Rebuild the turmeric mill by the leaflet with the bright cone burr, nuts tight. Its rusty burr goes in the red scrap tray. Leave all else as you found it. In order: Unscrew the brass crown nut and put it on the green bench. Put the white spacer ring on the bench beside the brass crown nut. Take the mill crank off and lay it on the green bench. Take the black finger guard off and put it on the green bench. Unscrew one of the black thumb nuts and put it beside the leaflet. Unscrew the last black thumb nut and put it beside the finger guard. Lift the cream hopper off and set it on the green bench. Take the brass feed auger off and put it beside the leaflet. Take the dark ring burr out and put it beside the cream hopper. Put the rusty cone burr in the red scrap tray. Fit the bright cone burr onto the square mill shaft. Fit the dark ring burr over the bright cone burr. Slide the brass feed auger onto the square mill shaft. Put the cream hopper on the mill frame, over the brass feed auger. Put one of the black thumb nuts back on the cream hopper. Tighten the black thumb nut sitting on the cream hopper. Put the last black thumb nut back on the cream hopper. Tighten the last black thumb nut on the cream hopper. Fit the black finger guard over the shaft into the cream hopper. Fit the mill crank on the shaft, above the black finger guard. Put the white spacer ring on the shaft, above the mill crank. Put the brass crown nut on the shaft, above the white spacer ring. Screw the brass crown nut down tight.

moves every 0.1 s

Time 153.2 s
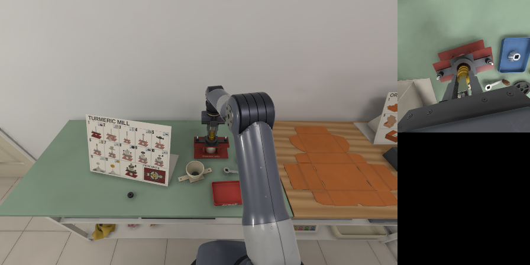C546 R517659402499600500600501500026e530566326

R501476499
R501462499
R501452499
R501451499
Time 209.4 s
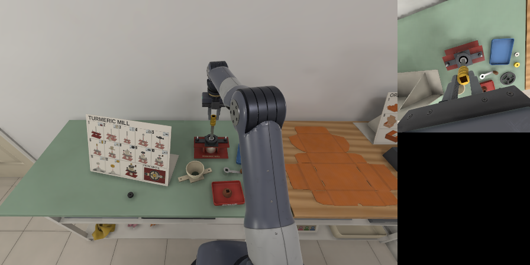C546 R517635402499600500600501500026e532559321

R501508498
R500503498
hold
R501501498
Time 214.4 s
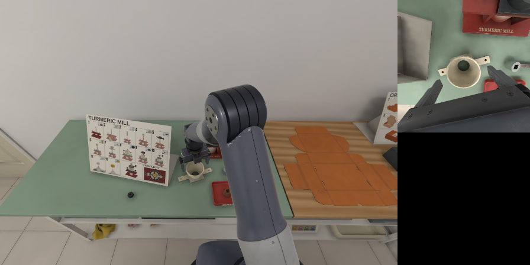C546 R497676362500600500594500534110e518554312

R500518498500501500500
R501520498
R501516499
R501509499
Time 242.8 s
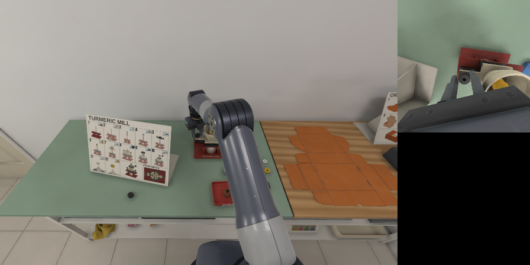C546 R498666403499600501586500552030e521572329

R501499499500441499500
R501499499500442500500
R501499499500441500500
R501499499501442499500
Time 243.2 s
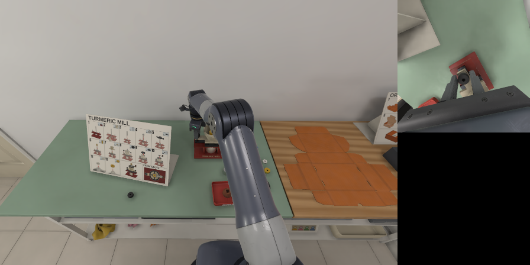C546 R498666403499600501514500599030e521573329

R501499499501441499500
R501499498500442499500
R501499499500442499500
R501499499500441500500
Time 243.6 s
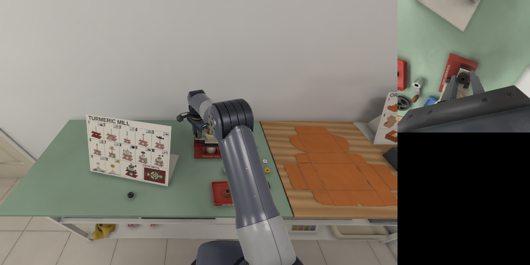C546 R498666403499600501431499573030e520573329

R501499499500442500500
R501499499501441500500
R501499499501445500480
R501498499500467500500
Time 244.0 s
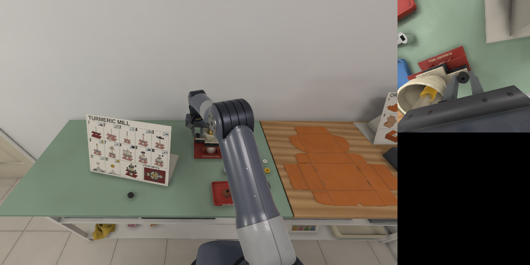C546 R499666403499600500400499500026e521572329

R501499499500488500500
hold
R500499499501504500500
R500499499500525500500
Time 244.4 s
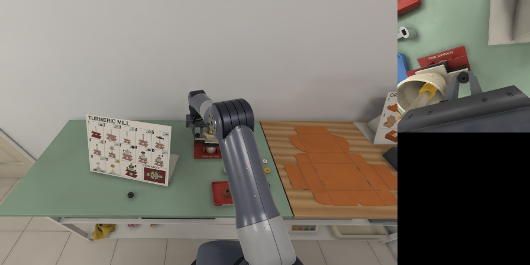C546 R499666403499600501400499503025e521572329

R500499499500547501500
R500499499500556501500
R500499499500559501500
R499499499500559501500
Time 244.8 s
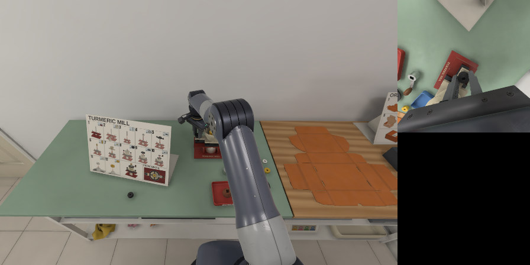C546 R499666403500600501436499577025e521572329

R499499499500559501500
R499499500500559502500
R499499500500559502500
R499499500501560501500
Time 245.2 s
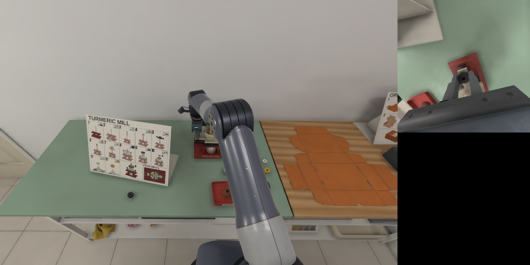C546 R499666403500600500520500598025e520573329

R499499500501560501500
R499499500501558501500
R499499501501559501500
R499499501501559501500
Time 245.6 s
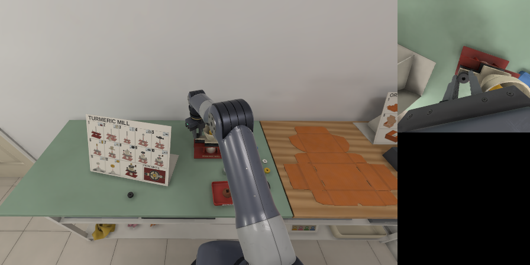C546 R499666402500600499588500547025e520573329

R499499501501560501500
R499499501501560501500
R500499501502559501500
R500499501502558501500
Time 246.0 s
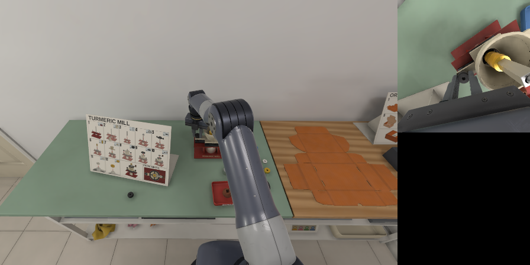C546 R499666402500600500592500460025e520573329

R500499501501559501500
R500499501501559501500
R500499501501559501500
R500499501501559501500
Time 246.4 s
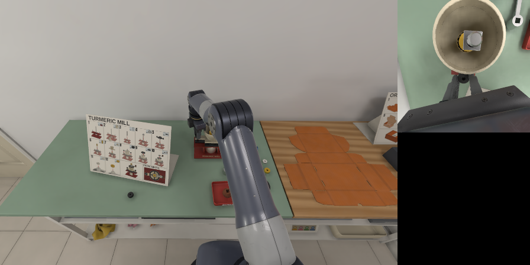C546 R499666403500600500527500404025e520573329

R500499500501559501500
R501499500501559501500
R501499500502559501500
R501499500502559501500
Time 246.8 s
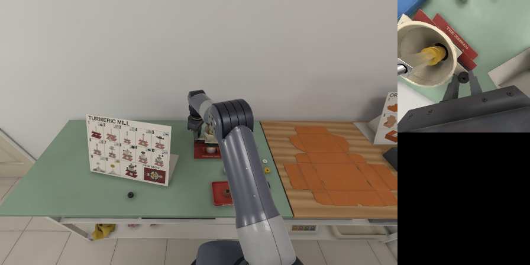C546 R499666403499600500441499419025e521573329

R501499500501555501500
R500499500501534500500
hold
hold
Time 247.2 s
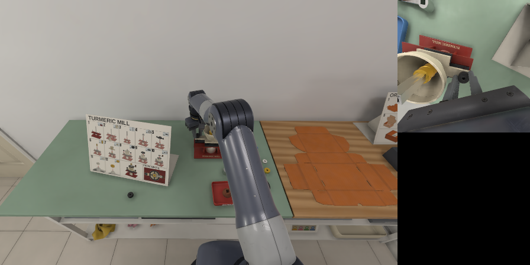C546 R498666403499600500414500450025e520573329

hold
R500499499501500500510
R500499499501500500505
R501499499
R501499499500499500500
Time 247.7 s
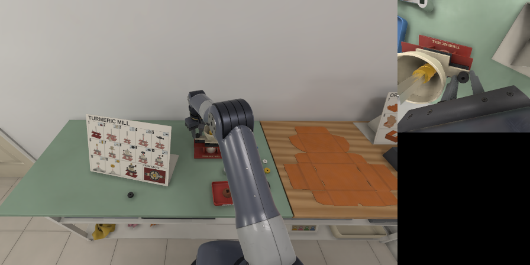C546 R498666403499600501414500450030e521573329

R501499499500486500500
R501499499500463500500
R501499498500447500500
R500499498501442499500
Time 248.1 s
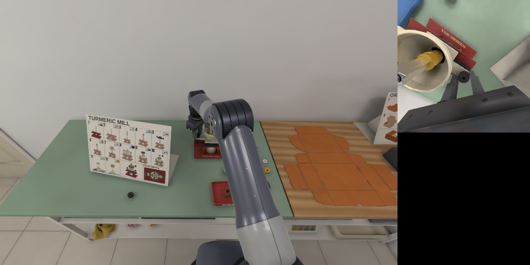C546 R498666403499600500446500416030e521573329

R500498499501441499500
R501498499500442500500
R502499499500441500500
R501500499500441499500
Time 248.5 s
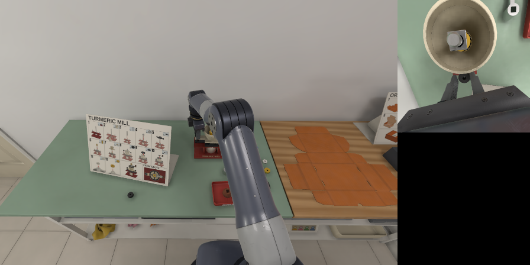C546 R498666403499600501532501405030e521572329

R500499499500441499500
R501499499500442500500
R501499499501442500500
R501499499501441499500
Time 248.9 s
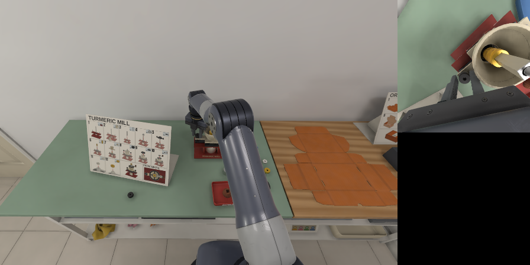C546 R498666403499600501594501466030e521573329

R501498499500442499500
R501498499500443499500
R501499499500442500500
R500499499500441500500
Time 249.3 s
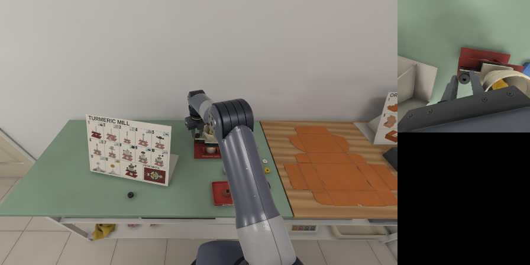C546 R498666403499600500585501552030e521573329

R501499499501443499500
R501499499501443499500
R501499498500441499500
R501499499500441499500
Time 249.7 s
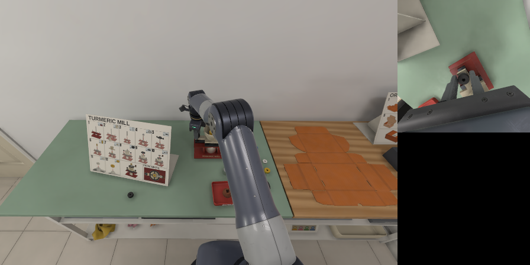C546 R498666403499600501514499599030e520573329

R501499499500441500500
R501499499500442500500
R501499499501441500500
R501499499501442499500
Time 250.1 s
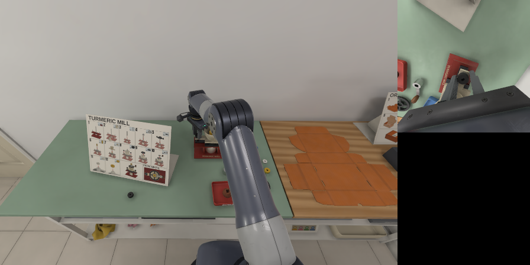C546 R498666403499600500431499573030e521573329

R501499499501442499500
R501499499500442500500
R501499499500454500481
R501499499501478500500
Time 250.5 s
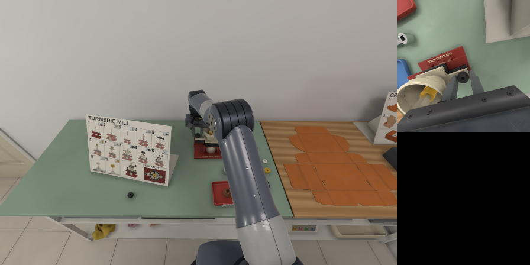C546 R498666403499600500400499501028e521573329

R501499499501494500500
hold
R500499499500514500500
R500499499500538501500
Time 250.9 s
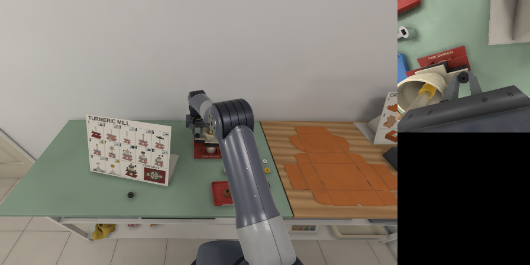C546 R499666403499600501400499503024e521573329

R500499499500553501500
R500499499500559501500
R499499499500558501500
R499499499500559502500
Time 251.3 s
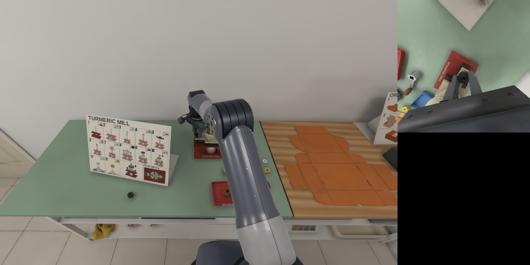C546 R499666403500600500436500577024e520573329

R499499499500559502500
R499499499501559502500
R499499500501559502500
R499499500501558502500
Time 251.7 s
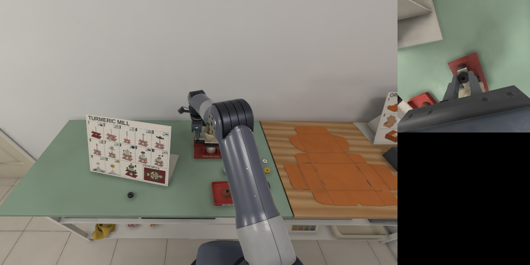C546 R499666403500600500520500598024e520573329

R499499500501559501500
R499499501501560501500
R499499501501559502500
R499499501501559502500
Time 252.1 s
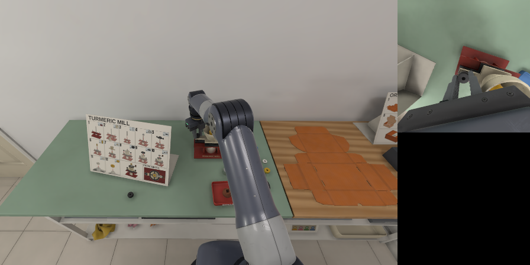C546 R499666402500600500588500547024e520573329

R499499501501559501500
R499499501501559501500
R500499501501560501500
R500499501501559501500
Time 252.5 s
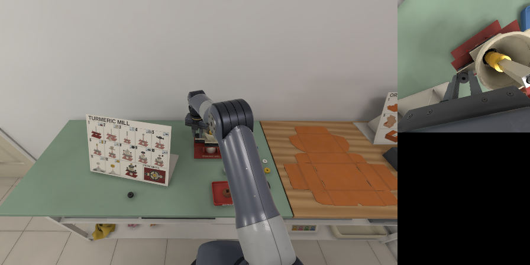C546 R499666402500600500592500461024e520573329

R500499501501559501500
R500499501501558501500
R501499501501560501500
R501499501501559501500
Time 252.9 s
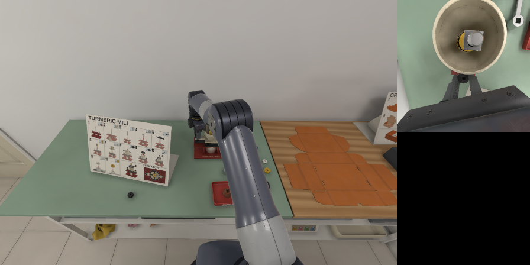C546 R498666402500600500527500404024e520573329

R501499500501559501500
R501499500501559501500
R501499500501559501500
R501499500501559501500
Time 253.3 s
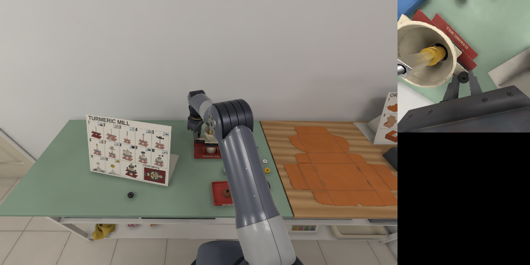C546 R499666403499600500441499419024e521573329

R501499499501545501500
R501499499501521500500
hold
hold
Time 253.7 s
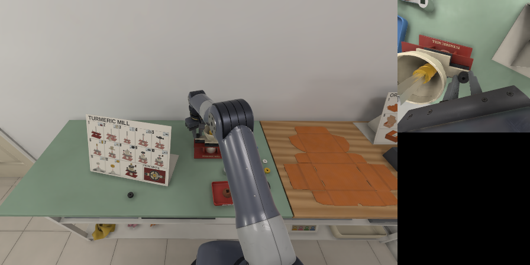C546 R499666403499600500414499449024e521573329

R500499499501500500510
R500499499501500500506
hold
R501499499500500500500
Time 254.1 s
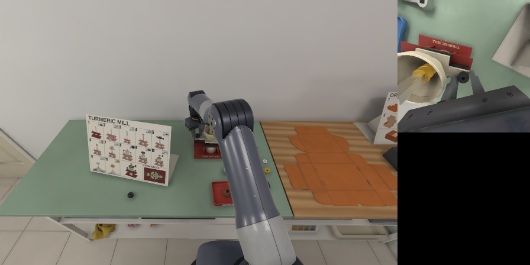C546 R498666403499600501414500449030e521573329

R501498499500496500500
R501499499500476500500
R501499498500455500500
R501499499500445499500
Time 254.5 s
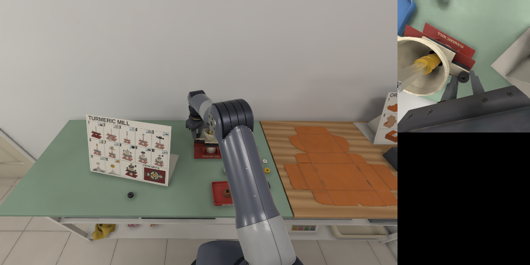C546 R498666403499600500437500423030e521573329

R501499499501443499500
R500499499501444500500
R501498499500444500500
R501499499500444499500
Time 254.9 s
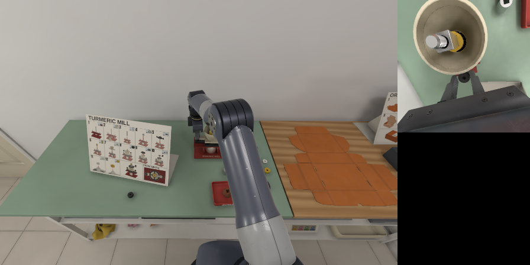C546 R498666403499600501518501402030e521573329

R501500499500443499500
R501499499500443500500
R501499499500443500500
R501499499501444500500
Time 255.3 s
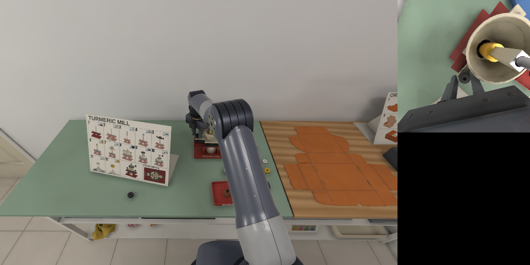C546 R498666403499600500587501450030e521573329

R501499499501443499500
R501498499500444499500
R500499498500444499500
R501499498500444500500
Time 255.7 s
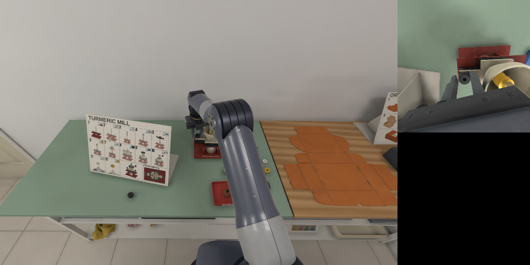C546 R498666403499600501594500534030e520573329

R501498499500444500500
R501499499501444499500
R501500499501442499500
R501499499500442499500
